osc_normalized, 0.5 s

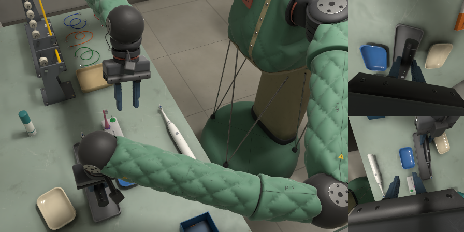R 709 204 198, 20 29 -94, 98 -7 18, 34. L 853 318 69, 10 -24 -97, 99 -8 12, 27. Camera 884 807 869, -30 -58 -76, -89 46 0

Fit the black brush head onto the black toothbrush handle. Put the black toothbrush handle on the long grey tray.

[0.001, 0.006, 0.003, 0.000, 0.000, 0.001, 0.38, -0.006, -0.003, -0.190, 0.000, 0.000, 0.001, 1.00]
